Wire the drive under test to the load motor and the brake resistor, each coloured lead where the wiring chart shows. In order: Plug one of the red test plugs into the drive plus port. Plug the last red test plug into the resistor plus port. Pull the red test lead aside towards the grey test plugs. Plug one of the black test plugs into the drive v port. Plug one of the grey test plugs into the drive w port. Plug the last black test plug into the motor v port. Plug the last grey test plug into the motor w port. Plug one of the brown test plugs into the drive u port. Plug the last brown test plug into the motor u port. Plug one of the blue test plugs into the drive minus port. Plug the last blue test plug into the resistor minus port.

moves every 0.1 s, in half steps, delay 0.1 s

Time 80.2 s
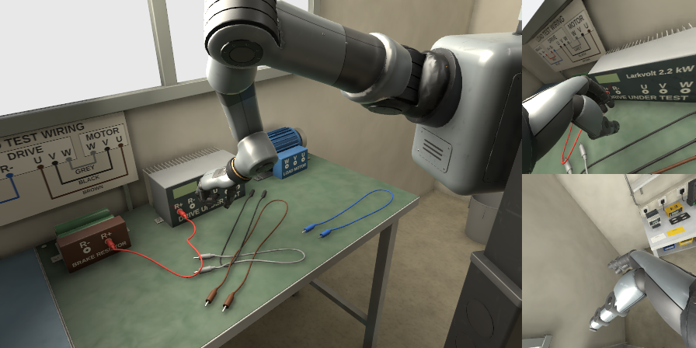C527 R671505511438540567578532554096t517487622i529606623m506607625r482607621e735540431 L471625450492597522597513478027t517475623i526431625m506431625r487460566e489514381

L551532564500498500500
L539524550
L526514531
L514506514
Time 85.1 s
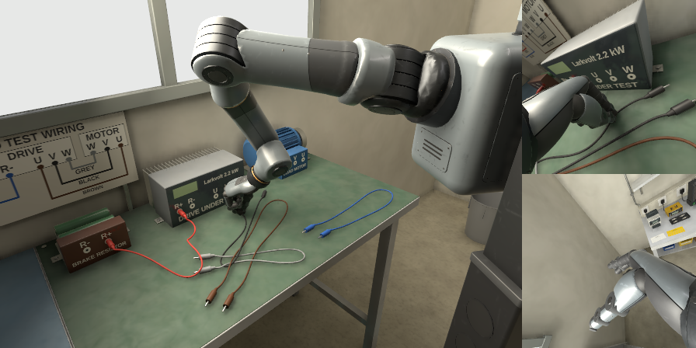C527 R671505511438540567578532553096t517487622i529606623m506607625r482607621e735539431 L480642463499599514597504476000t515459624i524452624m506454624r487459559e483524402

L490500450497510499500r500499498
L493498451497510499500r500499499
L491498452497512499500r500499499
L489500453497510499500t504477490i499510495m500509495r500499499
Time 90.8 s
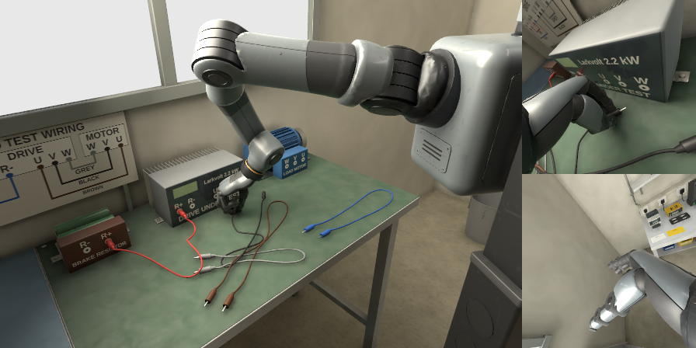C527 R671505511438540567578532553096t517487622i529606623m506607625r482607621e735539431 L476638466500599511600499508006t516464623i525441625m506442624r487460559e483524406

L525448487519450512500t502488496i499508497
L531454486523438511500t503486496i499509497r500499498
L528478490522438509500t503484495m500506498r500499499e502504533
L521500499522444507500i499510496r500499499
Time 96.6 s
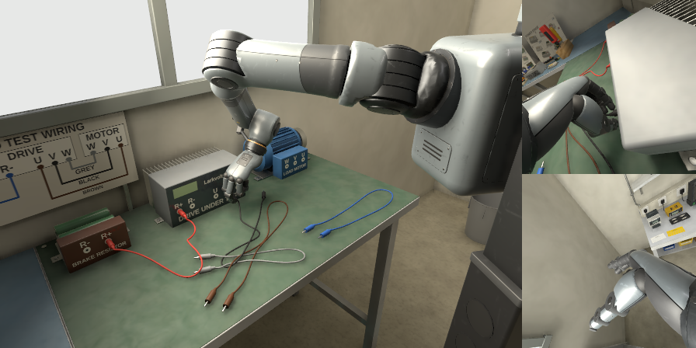C527 R671505511438540567578532553096t517487622i529606623m506607625r482607621e735540431 L478633471490599509555499583014t517468623i525439625m506436624r487460566e484531423

Lt500496500i499506500m500505500
Lt500496500i499506500m500505500
L500500500t500496500i499506500m500505500
Lt500501500m500505500
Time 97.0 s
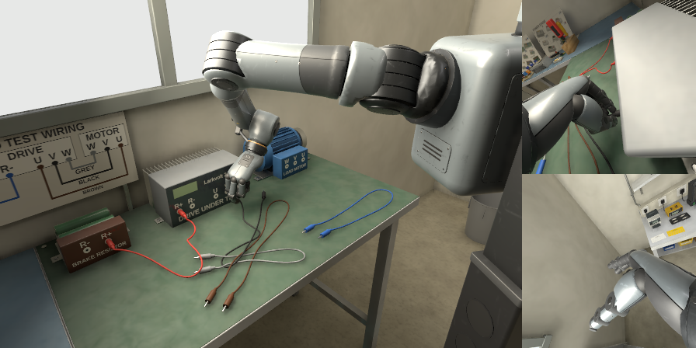C527 R671505511438540567578532554096t517487622i529606623m506607625r482607621e735540431 L478633471489599508552499585005t517465624i524445625m506441625r487460566e484531422

Li500501499m500506500
Lm500507500
L499500503t500499500m500507499
L496500506m500508499
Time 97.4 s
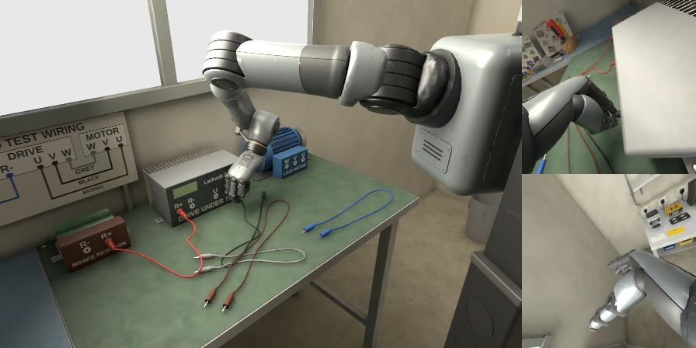C527 R671505511438540567578532554096t517487622i529606623m506607625r482607621e735540431 L478633471489599508553499585004t516467624i524446625m506446626r487460566e484531423

L495500510t501489497i500506498m500506496r500500499
L493498515t503479492i499511496m500510493r500500497
L488498519t505470487i499516493m500514490
L485500523t506468484i498520491m500516490r500500497
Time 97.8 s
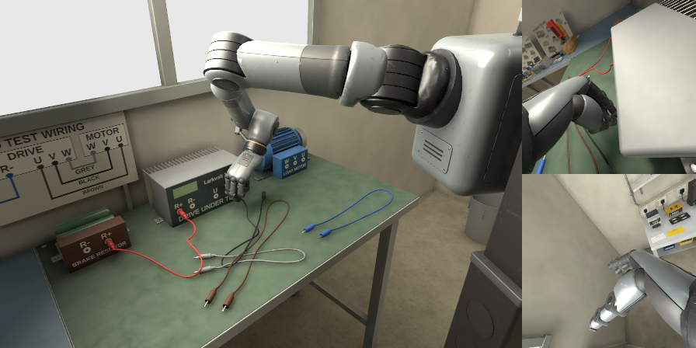C527 R671505511438540567578532554096t517487622i529606623m506607625r482607621e735540431 L478633472490599507552499585000t515462623i524445625m506449624r487460565e485532424

L484500525504500499500t506469485m500515491r500500497
L484500527509502495500r500500497
L487500528512502491500t507471486r500500497
R498502505 L493500526515502488500r500500497
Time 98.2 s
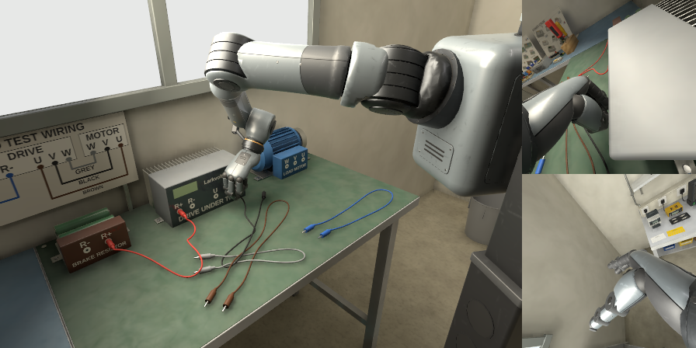C527 R671504510438540567578532554096t517487622i529606623m506607625r482607621e735540432 L476633473493599509552496585000t514460622i524444626m506450624r487460561e484531422

L493500526515502488500t507471486
L491502529
L494502530504502501500m500516491r500499498
L495502532497502510500
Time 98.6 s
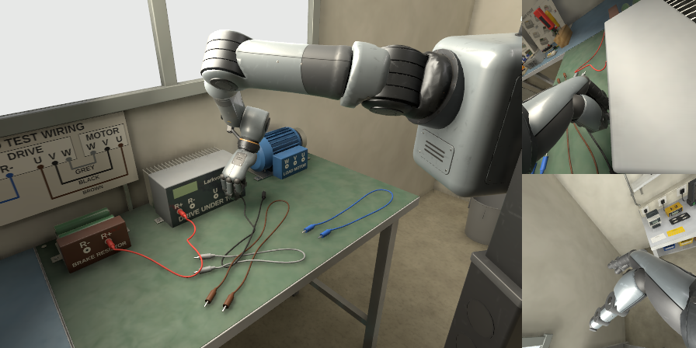C527 R672504510438539567578532554096t517487622i529606623m506607625r482607621e735540432 L476633473498599514551488585000t514459622i524443626m506450624r487460558e484531420

L495502532492504514500
L494500530494504513500i498524490r500498499
L492502531497502510500
L491502529
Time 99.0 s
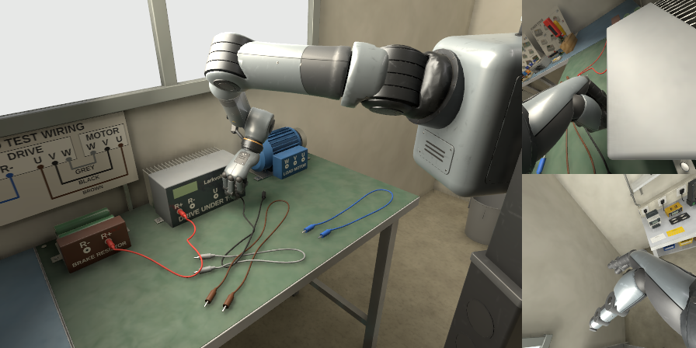C527 R672504510438539567578532554096t517487622i529606623m506607625r482607621e735540431 L476633474491599508552498585000t513458622i524441627m506450624r487458556e485533425

L493500526503502503500
hold
R493502511 L492502524
hold
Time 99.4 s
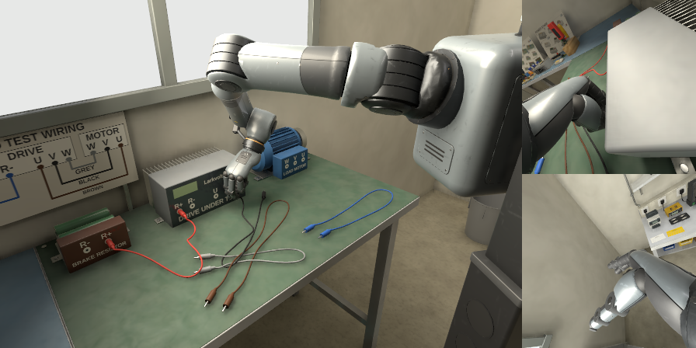C527 R672504510438539568578532554096t517487622i529606623m506607625r482607621e735540431 L476633474489599506552500586000t513458622i525441627m506449624r486457556e485533426

hold
R496502508
hold
L493502522
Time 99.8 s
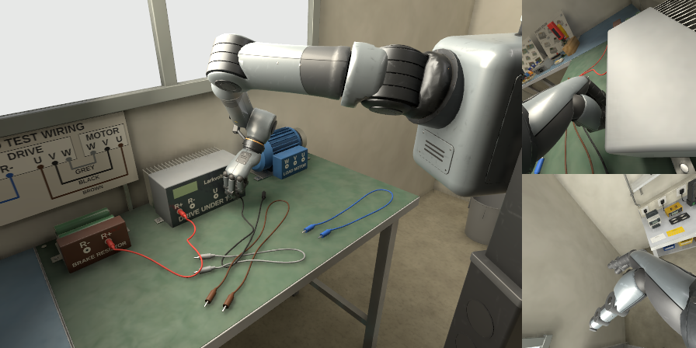C527 R672504510438539568578532554096t517487622i529606623m506607625r482607621e735540431 L476633474489599506552500586000t513458622i525441627m506449624r486457556e485533426

L495502517
L502502510
L504502505i498525490
L505500502t505481491i499518493m500509494r500501502
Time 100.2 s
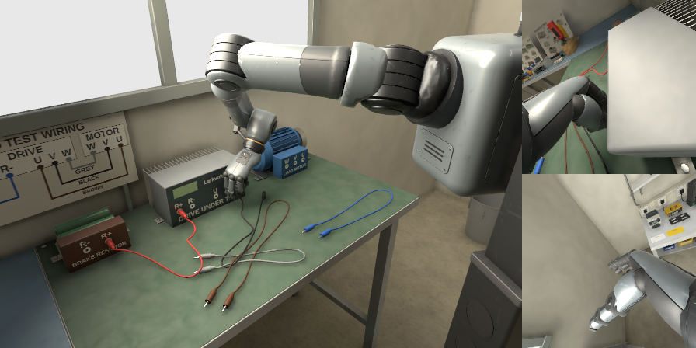C527 R671504510438540568578532554096t517487622i529606623m506607625r482607621e735540431 L477633473489599508552499585000t514458622i524442627m506449625r486457556e485532424

L505500502t503500499i500499499m500495498r500503506
Lt502513501i501493498m500486500r500501507
R501500502 L503500501t502516502i501491498m500485500r500500507
R498500501 L502494499t501515502i501492498m500487501r500500505
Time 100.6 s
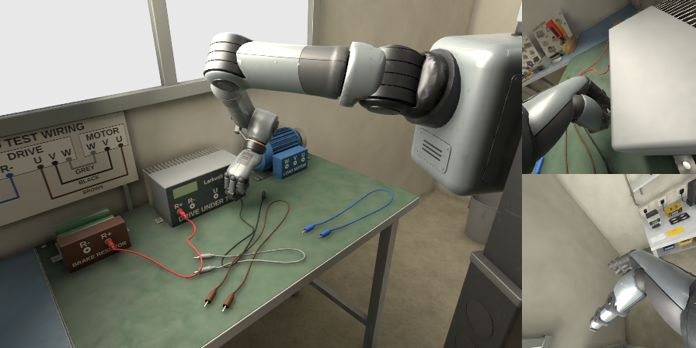C527 R672505511438540568578532553096t517487622i529606623m506607625r482607621e735539431 L477633473489599508553499585008t517464622i525438625m506441624r487459562e485532424

L502488495t500506501
L505478490i500499500m500499500
R500500500 L508472482500496500500t500501500i500499501m500499500
L511470466503490503500m500501500
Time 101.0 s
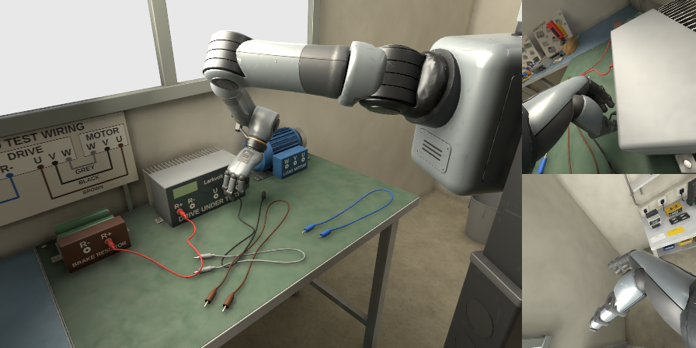C527 R671505511438540567578532553096t517487622i529606623m506607625r482607621e735539431 L478629471489599509552499586026t517474624i525432624m506431625r487459566e484529421

R502500499 L512472447504484505500
L505478421505474507500
R501500497 L496486401506466506500
L484496387506458504500
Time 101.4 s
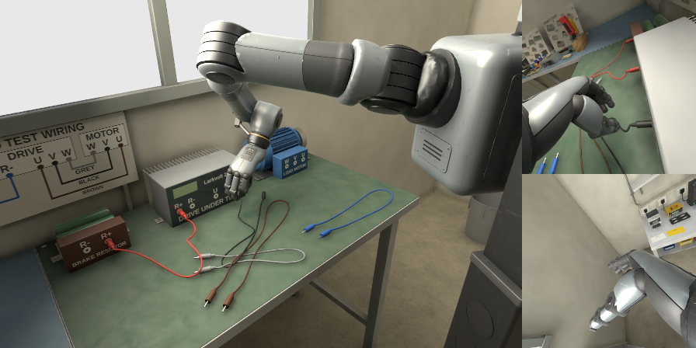C527 R671505511438540567578532554096t517487622i529606623m506607625r482607621e735539431 L479624458483598510539497592026t517474624i526431625m506432625r487459566e483524408

L473502380502454499500
L466512383500454494500
L461520388498456488500
L463526403499462485500
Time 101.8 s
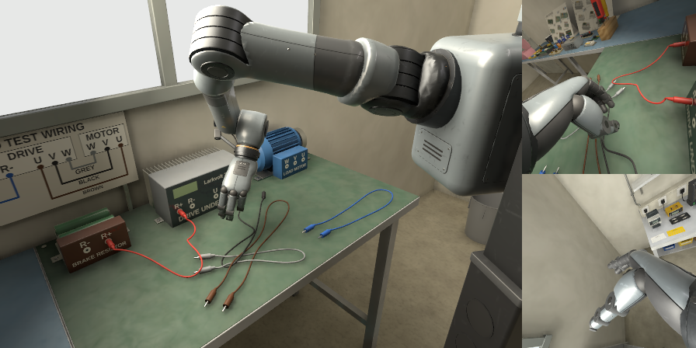C527 R671505511438540567578532554096t517487622i529606623m506607625r482607621e735540431 L473626433482598506507495600026t517474624i526431625m506432625r487459566e485519392

L467528422499470485500
L476526447500480487500
L485518469499488492500
L493508488
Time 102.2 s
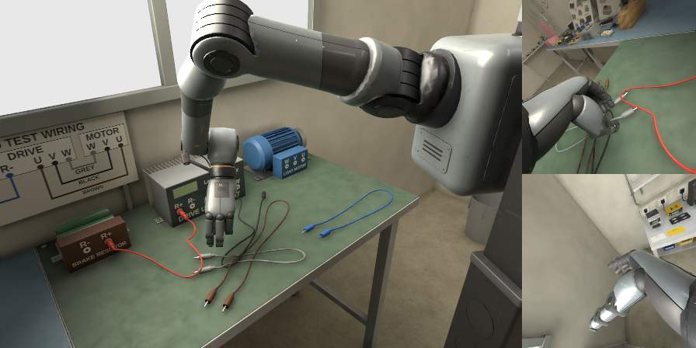C527 R671505511438540567578532554096t517487622i529606623m506607625r482607621e735540431 L467631418491600503486496599026t517474624i526431625m506432625r487459566e486518389

L499504498499498498500
hold
hold
hold
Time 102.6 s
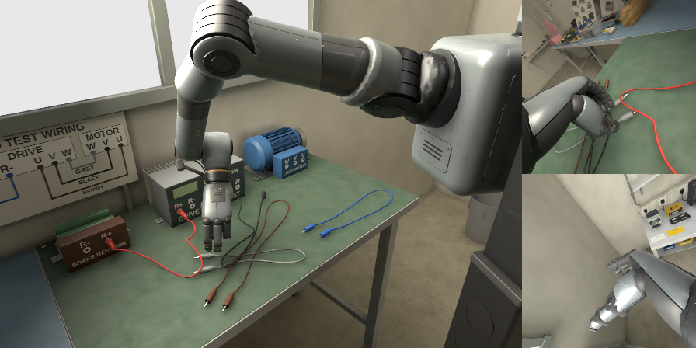C527 R671505511438540567578532554096t517487622i529606623m506607625r482607621e735540431 L467632418492600502485497599026t517474624i526431625m506432625r487459566e486518390

L497504499t500498500i500503500m500501500
L493508498500502500500t500492499i500505499m500503499r500500499
L489518498t500497499i500503499m500501499r500500501
L484524497500502500500t500501500i500500499m500501500
L487530498500502500500i500498501r500500501
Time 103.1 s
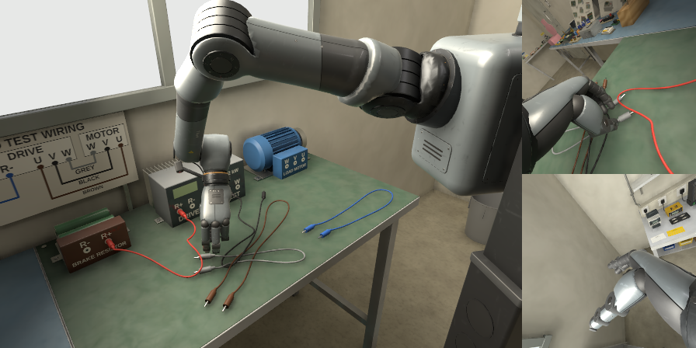C527 R671505511438540567578532554096t517487622i529606623m506607625r482607621e735540431 L465635417492600502486497599019t517470623i525435624m506434624r487459566e485520392

L491532499t500500501i500501501m500501501
L496532499t500498500i500500501
L500526500t500492498i500504499m500504499r500500498
L500518500t500499500i500502500m500502500r500501500
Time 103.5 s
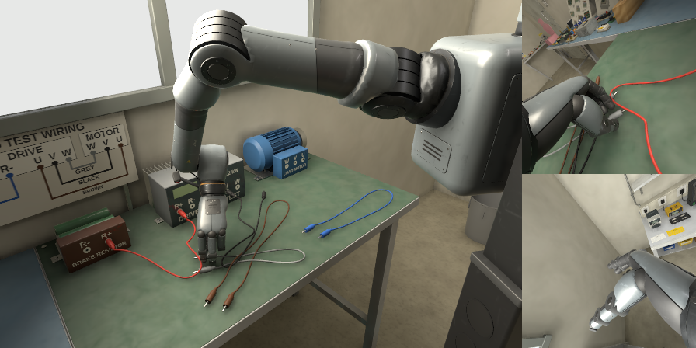C527 R671505511438540567578532554096t517487622i529606623m506607625r482607621e735540431 L463642417492600502486497599018t517469623i525435625m506436624r487459567e483523396

L501514502t500499501i500504500m500502501
Lt500499501i500504500m500502501r500500501
Lt500496500i500505500m500503501
Lt500495500i500505500m500503501
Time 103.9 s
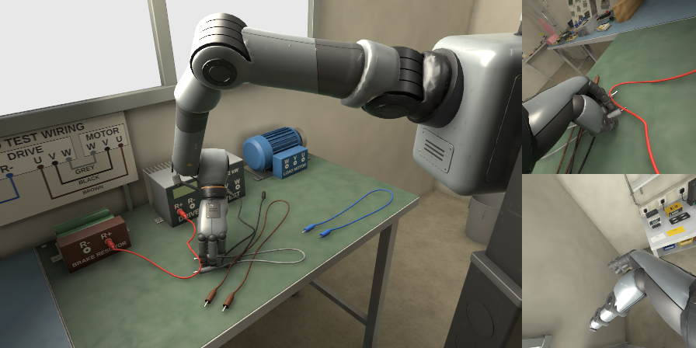C527 R672505511438540567578532554096t517487622i529606623m506607625r482607621e735540431 L463642416492600501486498599013t517468624i525439625m506439623r487460567e483523396

Lt500495500i500505500
L499514509t500500499i500501500m500503501
Lt500495499i500504499m500501500
Lt501489497i499507498m500503499r500500498
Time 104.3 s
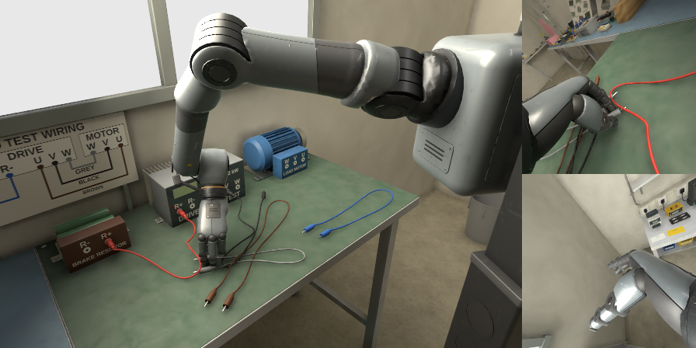C527 R672505511438540567578532554096t517487622i529606623m506607625r482607621e735540431 L463642416492600501486498599009t517467624i525440625m506442624r487460567e483523396

Lt502483495i499510497m500505498r500500497
Lt502482494i499511496r500500497
Lr500500497
L502512510m500506498r500500497
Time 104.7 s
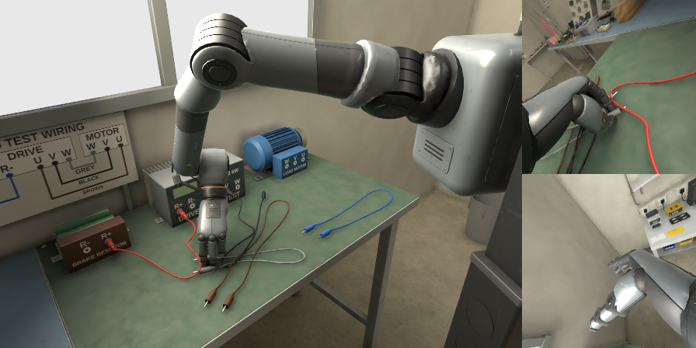C527 R672505511438540567578532554096t517487622i529606623m506607625r482607621e735540431 L463642416492600501486498599006t517464624i525440625m506442624r487460564e483523396

L505508509r500500497
L510500511504502501500i499510497r500500497
L517490511503504501500
L522472513502508506500r500499497
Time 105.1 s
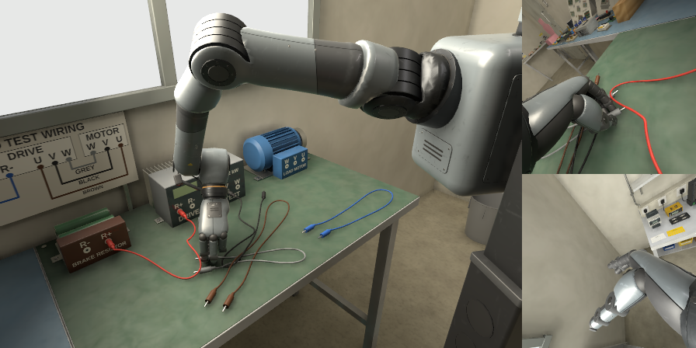C527 R671505511438540567578532553096t517487622i529606623m506607625r482607621e735540431 L465642418492600502487497599006t517464624i525441625m506442624r487460560e484523395

L525456521502516512500t501489496i499508497m500504498
L533450539502526518500t502488496r500499498
L540450558503536520500t502489496r500499498
L547460577501546521500t502487496m500505498r500499499
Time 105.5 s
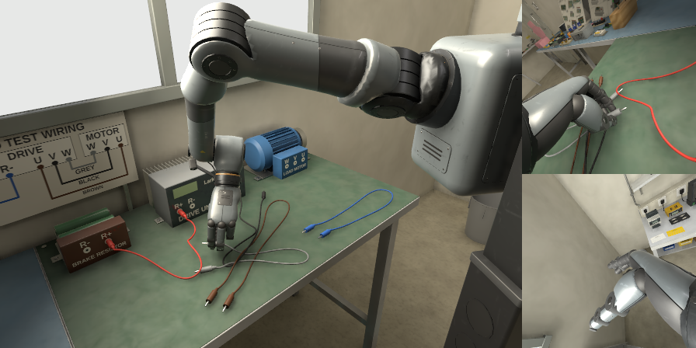C527 R671505511438540568578532553096t517487622i529606623m506607625r482607621e735539431 L471632424483598506503495600006t516464624i525441625m506442624r487458557e485519392

R499500503 L553470593501552519500t502485495i499508497r500499499
L555482605501556515500t503483494i499509497m500506497e489522564
R500500500 L554490608500556511500
L550498607501556508500
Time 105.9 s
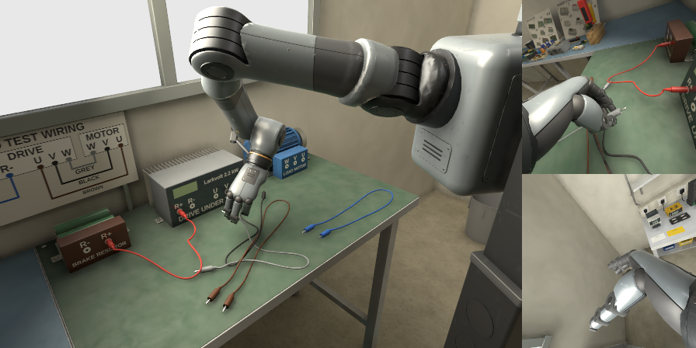C527 R671505511438540567578532553096t517487622i529606623m506607625r482607621e735539431 L481627444475595516541496591006t516464623i525441625m506442624r486457556e483522403

L541510600500552506500t503484495
L527516590502544506500t502489497i499507498m500504499
L515520576502534506500t502488496m500505498
L506516551501522504500t502486495i499509497
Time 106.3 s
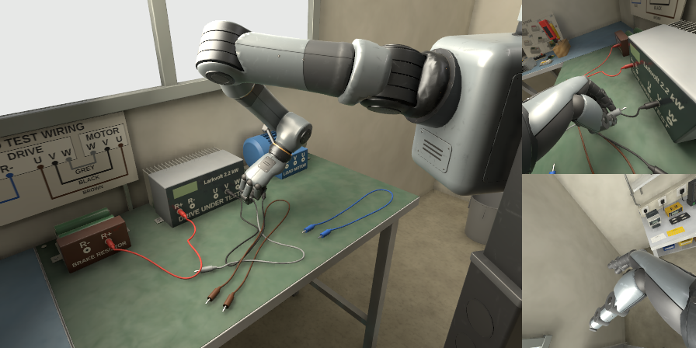C527 R671505511438540567578532553096t517487622i529606623m506607625r482607621e735539431 L489629465477594525571498571006t516464624i525441625m506441624r486457556e484528418

L501512527501512502500t502488496i499508497
L500506513503506501500t502489497m500505498
L499502504
Li499507498e501494504
